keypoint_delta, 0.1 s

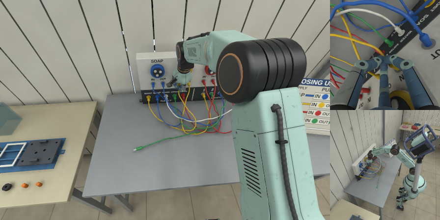R 79 513 610, -2 96 29, -26 -29 92, 0, tips 0 -9 148, 7 0 146, -5 -1 147. Base. Head -6 49. Camera 676, 0 75 66, 100 0 0

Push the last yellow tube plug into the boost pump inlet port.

R500500499505505485496495516t500518489i481492486m519492484 B500500500
